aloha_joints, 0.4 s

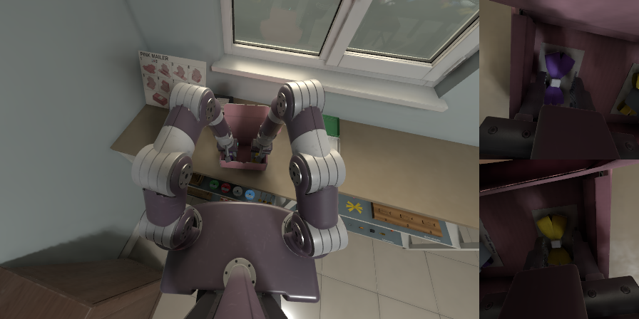R joints -15 47 7 108 20 14 -2, 445 -69 27, 6 10 -99, -4 -99 -10, 36. L joints -14 33 32 94 21 12 -8, 455 71 26, 14 -11 -98, -4 -99 11, 36. Torso joints 658. Base. Camera 9 3 756, 49 2 -87, 5 -100 0
[-0.253, 0.580, 0.562, 1.643, 0.366, 0.202, -0.135, 0.38, -0.258, 0.814, 0.126, 1.882, 0.343, 0.246, -0.030, 0.38, 0.658, 0.000, 0.000, 0.000]

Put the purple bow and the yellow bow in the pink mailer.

[-0.249, 0.458, 0.490, 1.740, 0.264, 0.293, -0.059, 0.38, -0.251, 0.673, 0.083, 1.961, 0.248, 0.344, 0.059, 0.39, 0.658, 0.000, 0.000, 0.000]
